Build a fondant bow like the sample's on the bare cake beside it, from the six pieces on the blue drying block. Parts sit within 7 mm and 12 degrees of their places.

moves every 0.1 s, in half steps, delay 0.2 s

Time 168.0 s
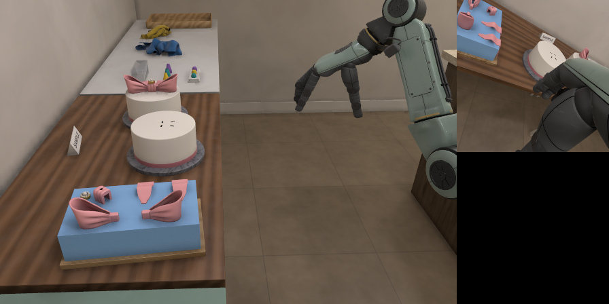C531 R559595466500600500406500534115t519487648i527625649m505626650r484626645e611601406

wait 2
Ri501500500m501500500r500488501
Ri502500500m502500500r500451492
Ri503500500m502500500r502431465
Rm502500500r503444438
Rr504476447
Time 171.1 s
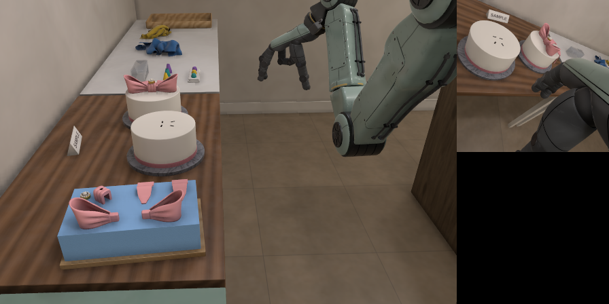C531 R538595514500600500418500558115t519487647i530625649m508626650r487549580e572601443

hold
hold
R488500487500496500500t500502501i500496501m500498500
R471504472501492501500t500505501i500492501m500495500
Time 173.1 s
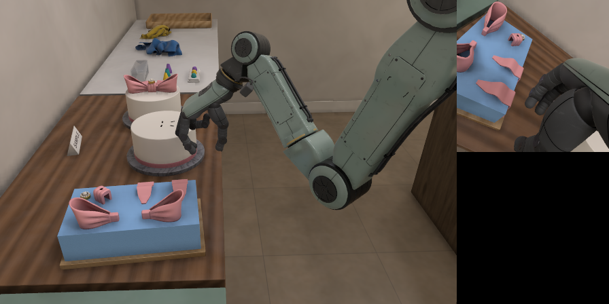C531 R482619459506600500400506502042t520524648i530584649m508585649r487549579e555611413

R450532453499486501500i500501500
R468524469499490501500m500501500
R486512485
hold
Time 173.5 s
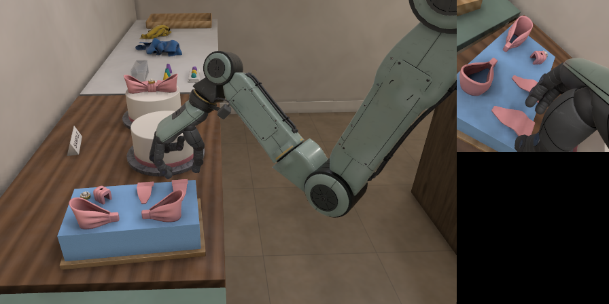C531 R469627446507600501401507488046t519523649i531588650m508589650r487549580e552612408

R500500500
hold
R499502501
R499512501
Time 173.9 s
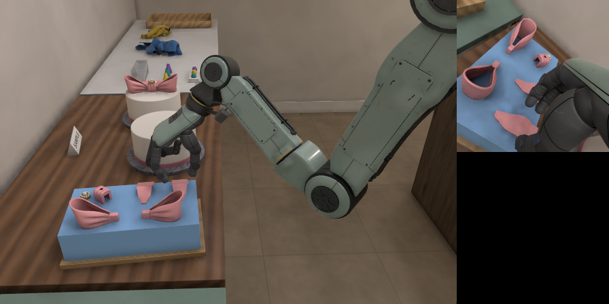C531 R469627445506600501401506488046t519523649i531588650m508589650r487549580e552612408

R500522500
R500528500
R500528500
R500522500
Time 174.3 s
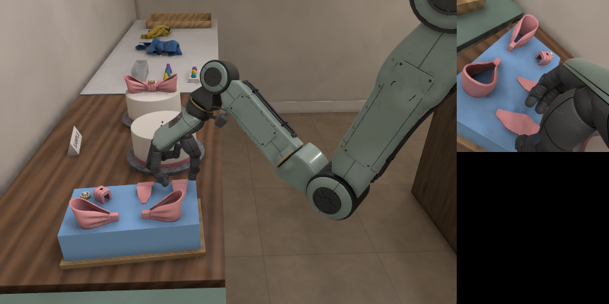C531 R468631446506600501401506488046t519523649i531588650m508589650r487549580e553612407

R500516500
R500508500
hold
hold
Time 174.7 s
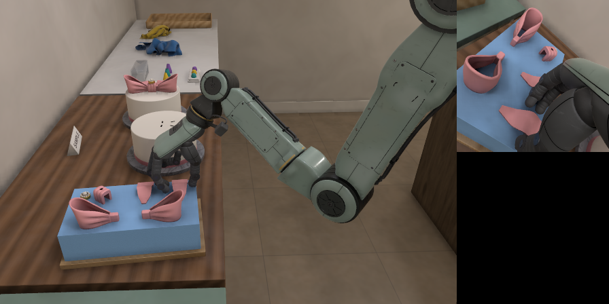C531 R468635446506600501401506488046t519523649i531588650m508588650r487549580e555613406

Rt500504499i500498500m500497500
R501504501500500500500t500506499i500496500m500495500
Rt500505500
Ri500496500m500495500
Rt500498500i500496500m500495500
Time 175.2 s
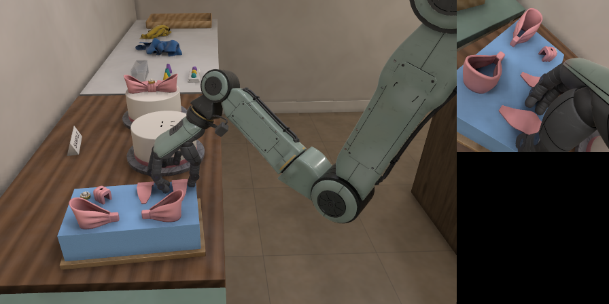C531 R468635446505600501401505488040t519527648i531587650m508586650r487549580e555613406

R501502499i500496500m500501500
Ri500496500m500502500
Ri500496500
Ri500496500
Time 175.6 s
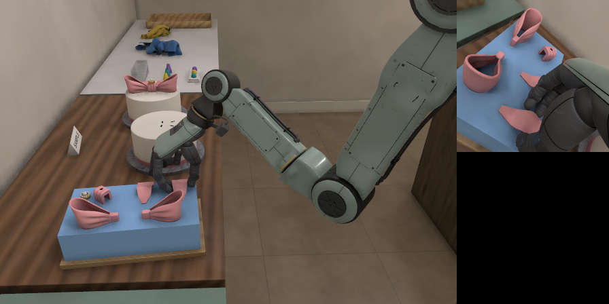C531 R468635446505600501401505488037t519526649i531582650m508582650r487549580e555613406

Ri500496500
Rt500501500i499500500m500499500
Rt500505500i499499500m500498500r500500498
Rt501509499i499497499m500496499r500500496
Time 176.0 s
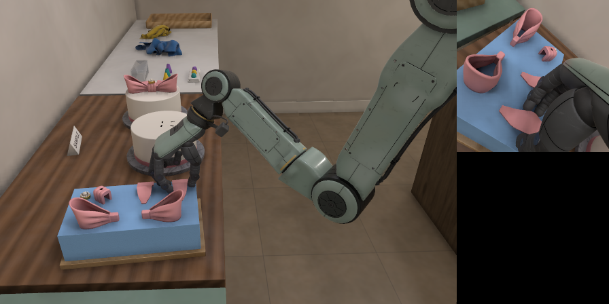C531 R468635446505600501401505488036t519526648i531578650m508584650r487549580e555613405

Rt501510499i500496499m500496499
Ri500495499r500500496
Rt500509499i500493499m500495499r500500497
R500494500t500509498m500494499r500500497
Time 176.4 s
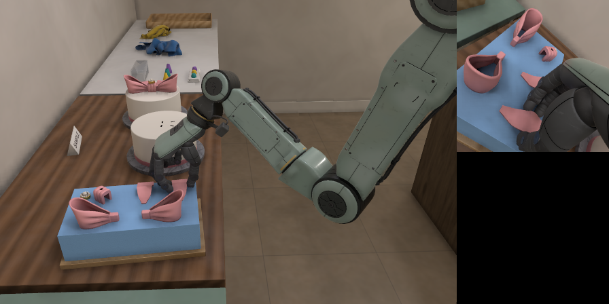C531 R468635446505600501401505488033t520529649i530579650m508582650r487549577e555613405

R500478500t500510498r500500497
R500466503
R499466510500504500500r500501497
R500470521500514500500
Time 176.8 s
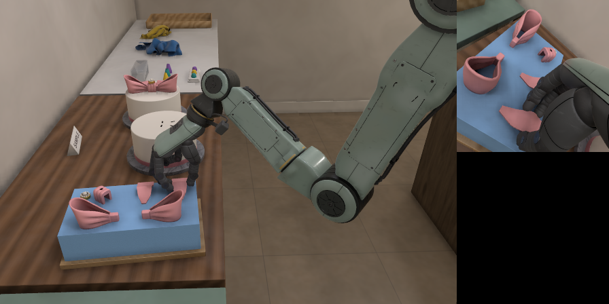C531 R468633446506600501401506488032t519529649i531578650m508581650r487549573e555613406

R498476533500524500500t501510498r500501497
R495482541499532499500
R496486544500536500500t501507499i499496499m500497499r499501498
R497488546500536500500r499502499
